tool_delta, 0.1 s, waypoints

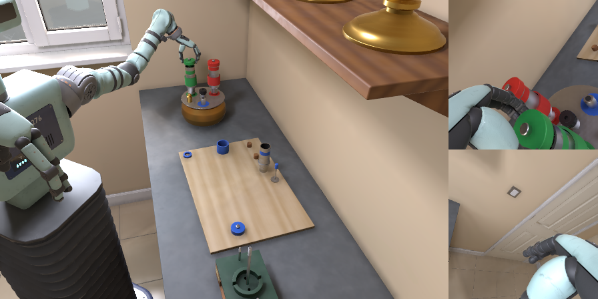R -237 287 312, 0 100 0, 91 0 -42, 81, tips 13 -10 103, 18 89 104, 3 90 105. L -155 636 1449, 0 100 -1, -100 0 -5, 44, tips 13 -11 104, 21 -68 105, 6 -67 105. Base. Camera 920, 0 62 79, 100 0 0

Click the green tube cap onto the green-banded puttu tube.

R499500500500500500500 L499500503500499500486t501486498i499507499m500507498 B501499500
